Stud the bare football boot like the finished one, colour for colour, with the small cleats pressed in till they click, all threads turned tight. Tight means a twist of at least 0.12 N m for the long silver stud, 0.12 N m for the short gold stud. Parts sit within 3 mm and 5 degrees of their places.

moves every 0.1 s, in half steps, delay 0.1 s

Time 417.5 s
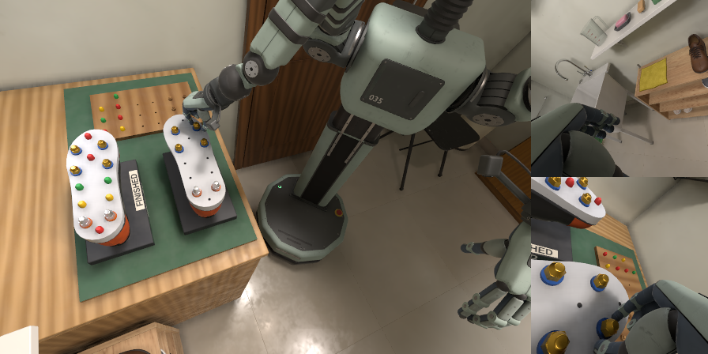C557 R472633371500600501403500526015t513520605i513558606m506536562r492534555e531523374 L586585269501600500537500593081t513510603i518411604m503411605r489410602e653525328

R500500500498412500500e448478571
R500500500500416500500e453488562
R500498502500418502500e451496556
R500498502500418500500e448506551
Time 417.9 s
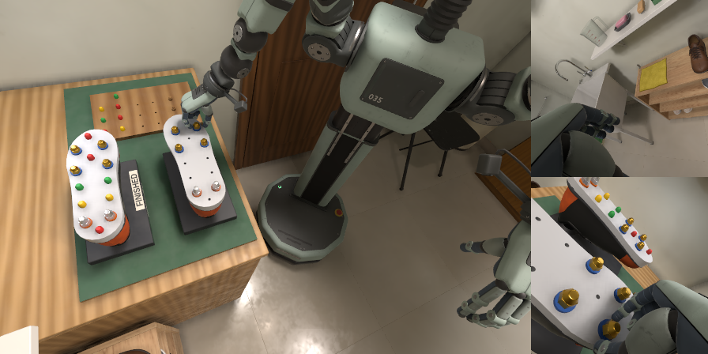C557 R472633371500600501408500461015t513520605i513558606m506536562r492534555e520520389 L586585269501600500537500593081t513510603i518411604m503411605r489410602e653525327

R500498502500412500500e445518535
R500498500498402500500t500501500i500498500e443530509
R500498500498396502500t500505500i500495500e440536507
R502498500498396502500i500494500
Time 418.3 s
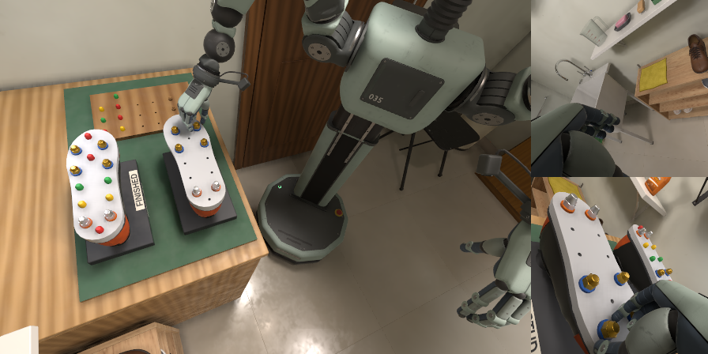C557 R471633371500600501453501411014t513520605i513558606m506536562r492534555e507526394 L586585269501600500537500593081t513510603i518411604m503411605r489410602e653525327

R504498502498426500500t500505500i500494500
R504498504500470500500t500505500i501494500
Rt500505500i500498500
Rt500505500
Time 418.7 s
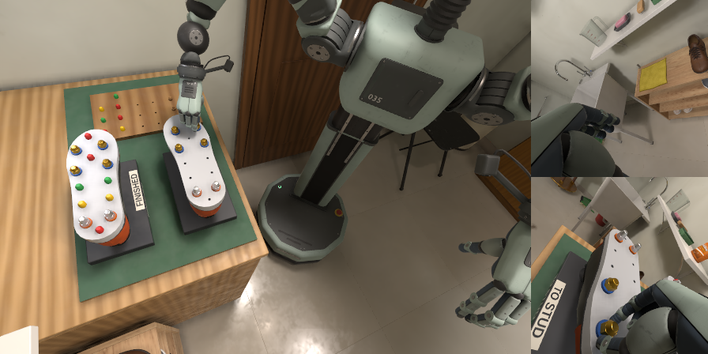C557 R471633371500600500495500400006t513526605i513553606m506536562r492534555e503528397 L585585269501600500537500593081t513510603i518411604m503411605r489410602e653525327

R504498502500500500500t500502499i501494498
Rt501506498i502490497m500500499r500500499
R502498500500532500500t502510497i503486496m500500497r500500497
R502498500500574500500t502511496i503485495
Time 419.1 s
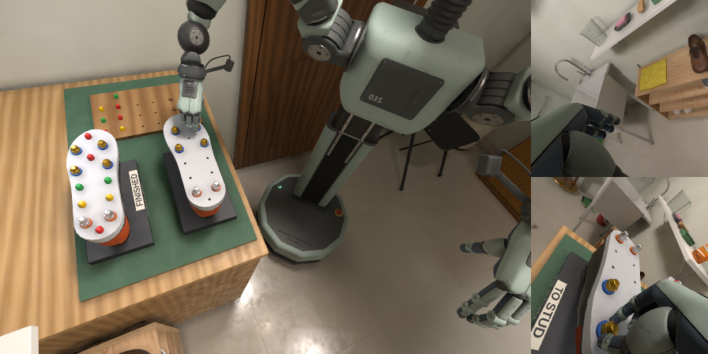C557 R471633371500600501485501401004t512527605i514551606m506536561r492534554e504527396 L585585269501600500537500593081t513510603i518411604m503411605r489410602e653525327

R506498501500596500500t502512496m500500497
R506498501500600500500i501487496m500500497r500500498
R504498502500594500500r500500498e581502393
R504498502500586500500m500500497r500500498
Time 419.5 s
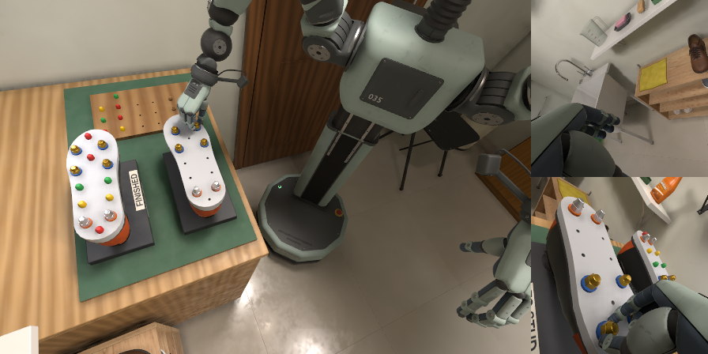C557 R471633371500600500429500430003t511528604i514551606m506536558r492534552e518524381 L586585269501600500537500593081t513510603i518411604m503411605r489410602e653525327

R504500500502580500500
R506500501502580500500t504511496m500500497r500500498e604538405
R506500501500580500500e582524447
R504500502500584500500e550510480
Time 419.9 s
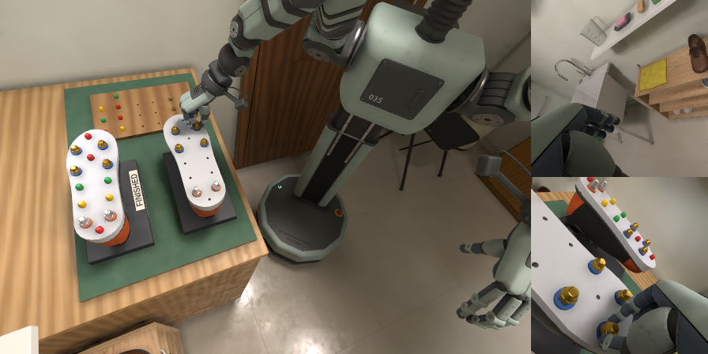C557 R472633371500600501401500483003t512528604i514552606m506536555r492534550e538530362 L586585269501600500537500593081t513510603i518411604m503411605r489410602e653525327

R504500502500594500500t504511497i501486495m500501499r500501498e518498499
R504500502500604500500t502506499i500492498r500500499e498504496
R504500500500606500500t499501500i500499500m500500501r500500501
R504500500500586500500t499500500i501501500m500499501
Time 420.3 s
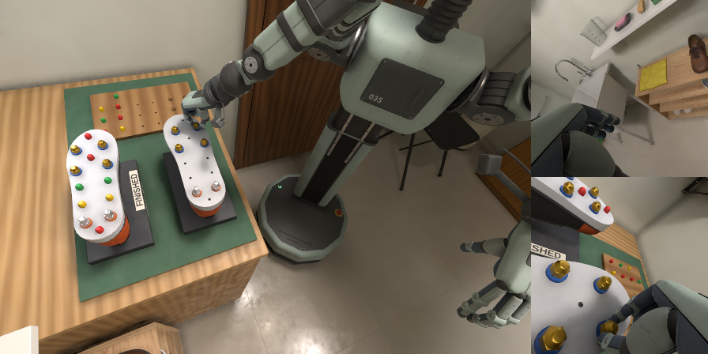C557 R471633371499600500415499553005t513527604i513551606m506537553r492534548e540531361 L586585269501600500537500593081t513510603i518411604m503411605r489410602e653525328

R504500500500542500500i501501500r500500501
Rt500499500i500501500
hold
Rt500495499i499504499
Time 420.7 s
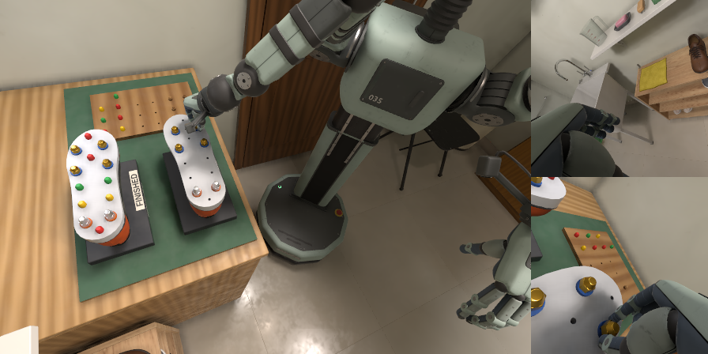C557 R472633371499600501433499575006t511526604i514554607m506536555r492534549e538532360 L586585269501600500537500593081t513510603i518411604m503411605r489410602e653525328

Rt501493500i499507499m500500503r500499503
Rt501494500i499507498m500500505r500499504
Rt501497500i499503499m500500505r500500505
R500498502500494500500t501499500i500499500m499500505
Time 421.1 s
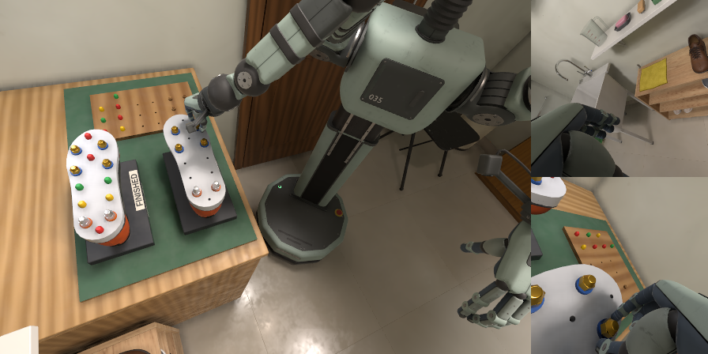C557 R472633371499600501433499574015t512520604i513561605m506536559r492533553e538532360 L586585269501600500537500593081t513510603i518411604m503411605r489410602e653525328

R500498504500462500500
R500498504500430500500i500498500r500500501
R500498504500416500500m500501501
R502498504500414500500
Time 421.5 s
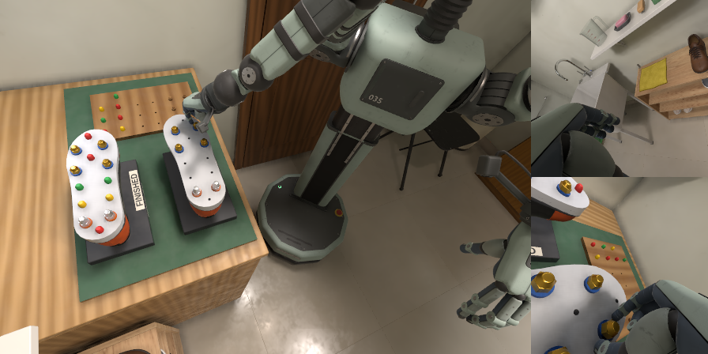C557 R472633371499600501408499538015t513520604i513559605m505536562r492534555e540530363 L586585269501600500537500593081t513510603i518411604m503411605r489410602e653525328

R500500504500414500500
R498500502500416500500t500501500i500499500
R498500500498418500500t500504500i500496500
R500500502500424500500e423478587
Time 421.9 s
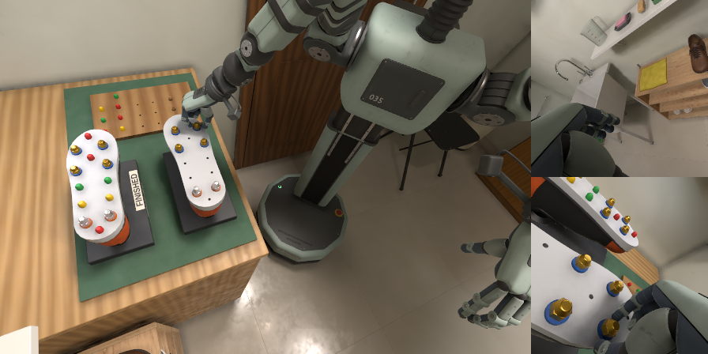C557 R472633371499600501401500483014t513520604i513558605m505537562r492534555e527522378 L586585269501600500537500593081t513510603i518411604m503411605r489410602e653525327

R500498504500452500500t500504500i500496500e458492546
R500496502500482500500t500503500i500496500
Rt500503500i500496500
Rt500503500i500496500
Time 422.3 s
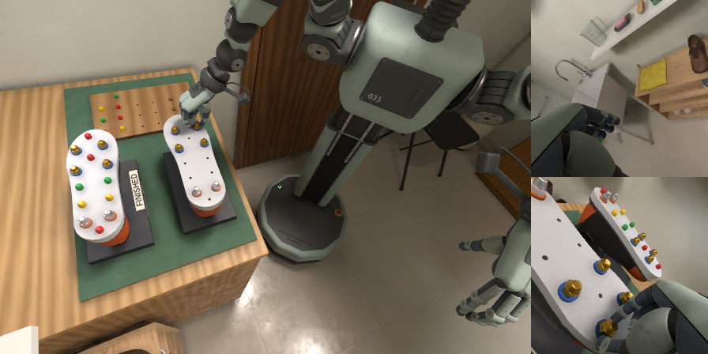C557 R471633371500600500410500456008t513525604i513554605m505537562r492534555e522521384 L585585269501600500537500593081t513510603i518411604m503411605r489410602e653525327

Rt500503500i499500500
R502500504500502500500t500499500i500499500
R502500504500530500500t501509497i502488496m500500499r500500499
R502500502500562500500t502521492i504477490m500500497r500500498
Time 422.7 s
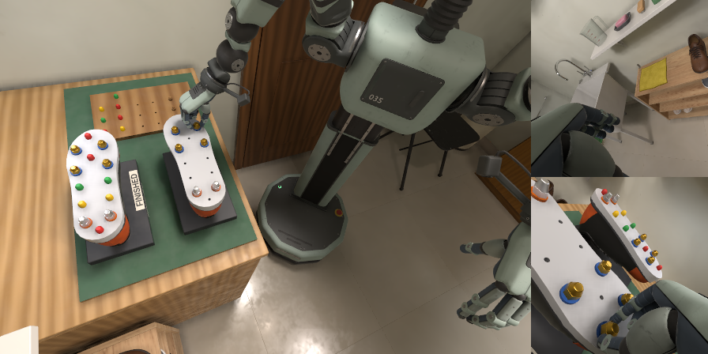C557 R471633371500600500409500460006t513526604i513553606m505537562r492534555e525522380 L586585269501600500537500593081t513510603i518411604m503411605r489410602e653525327

R506498500502566502500t503529486i506470484e571528418
R506498500500556502500t504529486m500500497r500500498
R504498502498550500500i504471484m500500497r500500498
R502498504498548500500t510527487r500500498
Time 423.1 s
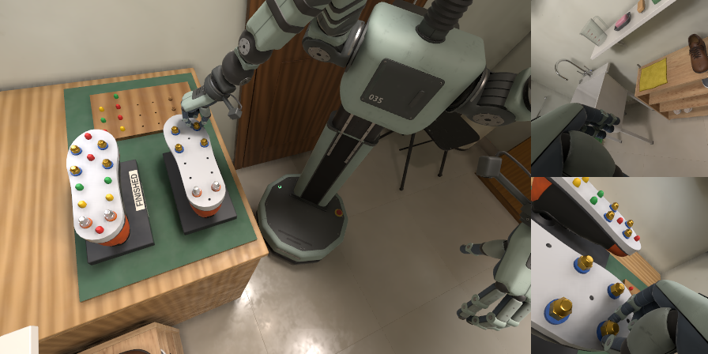C557 R471633371499600501400499508002t508529603i514551605m505537558r492534552e537527366 L586585269501600500537499593081t513510603i518411604m503411605r489410602e653525327

R502498504500538500500m500500497r500500498
R504498504500522498500
R504498502500514498500t510528486i505472485m500500498r500500498
R504498502500512500500m500500498r500500498e498502500
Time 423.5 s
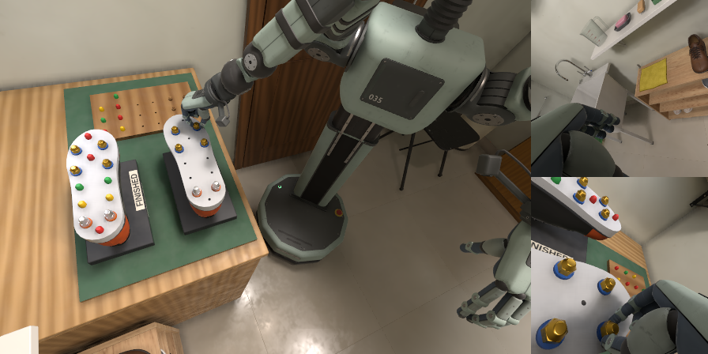C557 R471633371499600501404499527002t509529603i514550605m505537556r492534551e540529363 L586585269501600500537500593081t513510603i518411604m503411605r489410602e653525327

R504498504500512500500
R504498502500512500500t510528486m500500498r500501498
R504498502500512500500
R504498502500512498500
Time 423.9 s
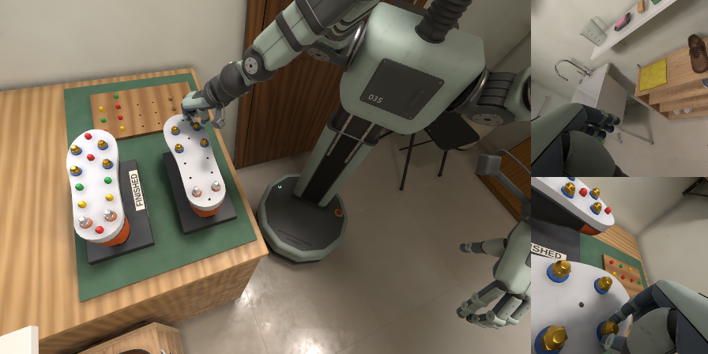C557 R471633371499600501407498536002t509529603i514551605m505537554r492534548e540530363 L586585269501600500537500593081t513510603i518411604m503411605r489410602e653525328

R504498502500512498500
R504498504498512500500t511528486m500501499r499501499
R504498502498512500500
R504498502500512498500
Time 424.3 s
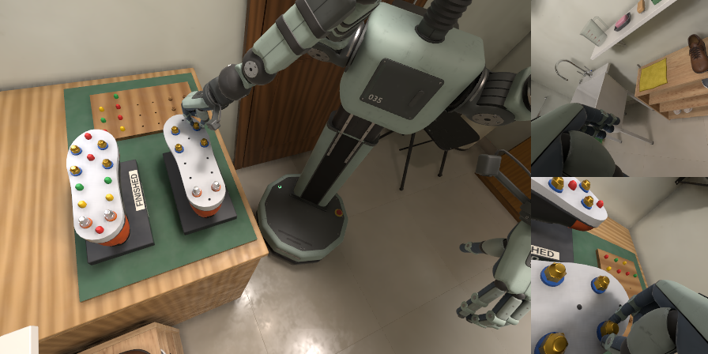C557 R471633371499600500411499545003t510529603i514551605m505538552r491536547e541530362 L586585269501600500537500593081t513510603i518411604m503411605r489410602e653525328

R504498502500512498500
R504498502500512500500
R504498502500512500500t512528485
R504498502500512498500
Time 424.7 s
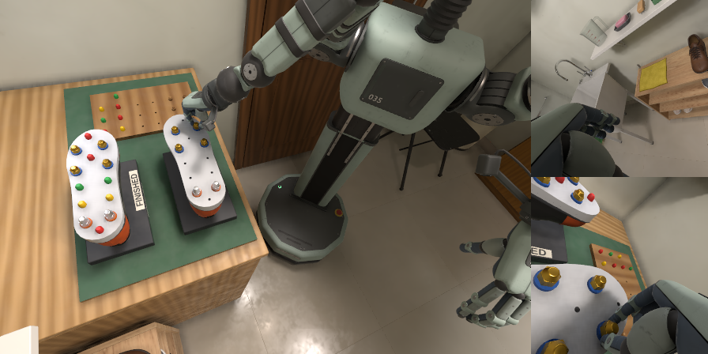C557 R471633371499600501414498552003t510529603i514551605m505538552r491536547e541531361 L586585269501600500537500593081t513510603i518411604m503411605r489410602e653525328

R504498502498512498500
R504498502498512500500
R504498502500512500500
R504498500500512498500
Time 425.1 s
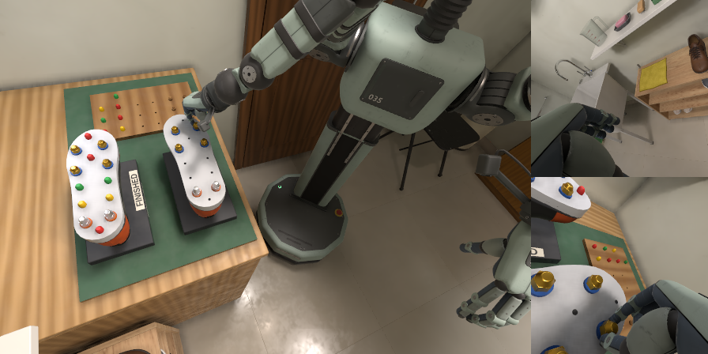C557 R472633371499600501419499559003t511528603i514551605m505538552r491536547e540531361 L586585269501600500537500593081t513510603i518411604m503411605r489410602e653525328

R502498500500512498500
R502498502500512500500
R504498502500510500500
Rt512529485
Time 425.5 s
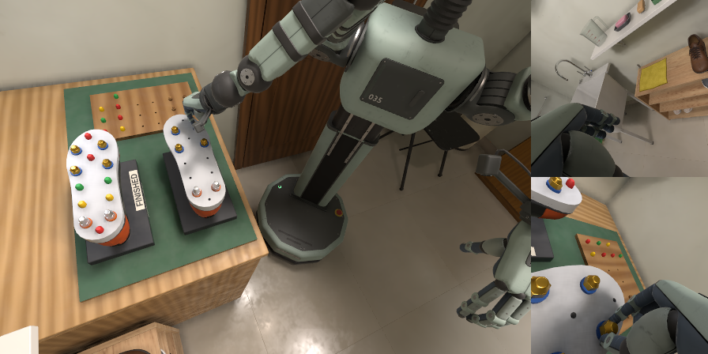C557 R472633371499600501425498566003t511528603i514551605m505538552r491536547e540532361 L586585269501600500537500593081t513510603i518411604m503411605r489410602e653525327

hold
hold
R502498500498504500500
R502498500498508498500
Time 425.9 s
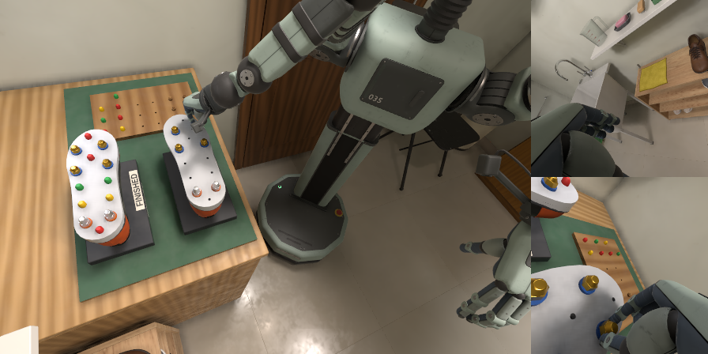C557 R472633371499600501426499568003t512528603i514551605m505538552r491536547e539532361 L586585269501600500537500593081t513510603i518411604m503411605r489410602e653525327

R502498500500510498500
R502498500500510500500
R502498500500510500500
R502498500498510500500
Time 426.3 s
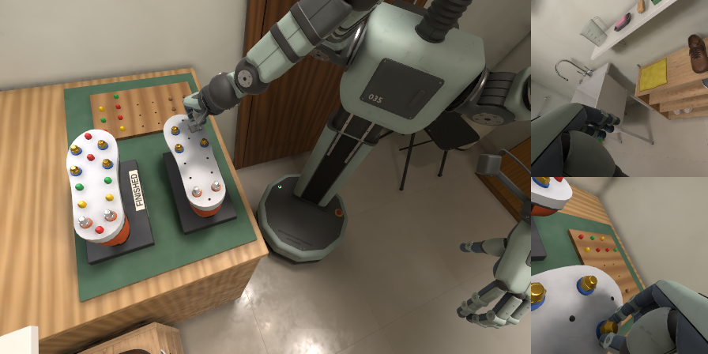C557 R471633371499600501430499572003t511528603i514551605m505538552r491536547e538532360 L586585269501600500537500593081t513510603i518411604m503411605r489410602e653525327

R502498500498510500500t513529485i505472486
R502498500500510500500
R502498500500510500500
R502498500498510498500
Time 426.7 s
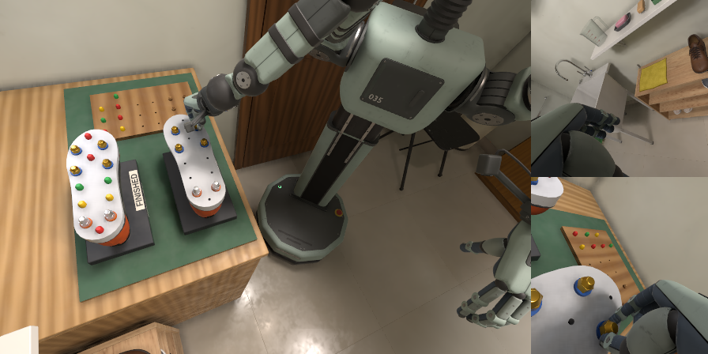C557 R471633371499600501436498576003t511528603i514551605m505538552r491536547e538533360 L586585269501600500537500593081t513510603i518411604m503411605r489410602e653525327

R502498502498510498500
R502498502500510500500
R502498500500510500500
R502498500500510500500
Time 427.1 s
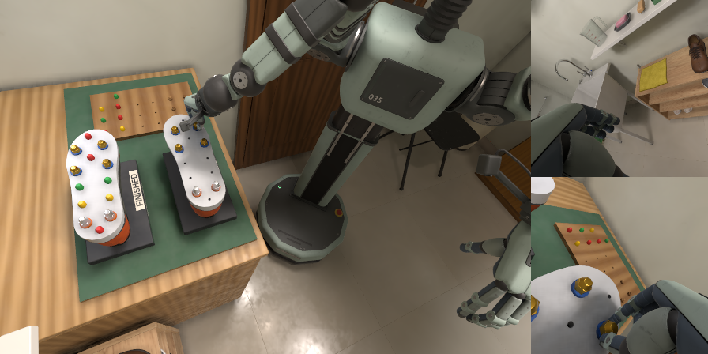C557 R471633371499600501441499581003t511528603i514551605m505538552r491536547e536533360 L586585269501600500537500593081t513510603i518411604m503411605r489410602e653525327

Rt514529484
hold
hold
R502498500500506500500
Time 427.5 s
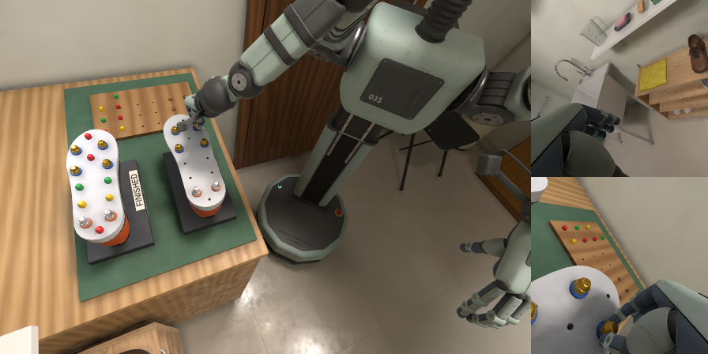C557 R471633371499600501443499582003t512528603i514551605m505538552r491536547e536533360 L586585269501600500537500593081t513510603i518411604m503411605r489410602e653525327

R500498500500510500500
R500498500498512500500
R500498500498512500500
R500498500500512500500
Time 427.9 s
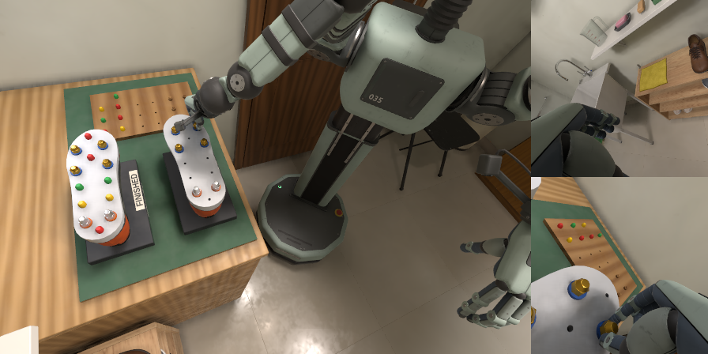C557 R471633371499600501449499586004t512528603i514551605m505538552r491536547e535533360 L586585269501600500537500593081t513510603i518411604m503411605r489410602e653525327

R500498500500510500500t515530484
R500498500498510500500
R500498500498512500500
hold
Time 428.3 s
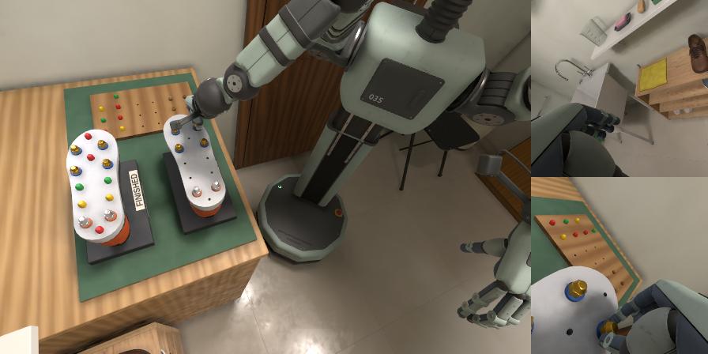C557 R471633371499600501456499590004t512528604i514551605m505538552r491536547e533533360 L586585269501600500537500593081t513510603i518411604m503411605r489410602e653525327

hold
R502498502500480500500t512523489i503478490
R502498502500458500500t505508498i501492498
R502498502500452500500t499500500i499500500
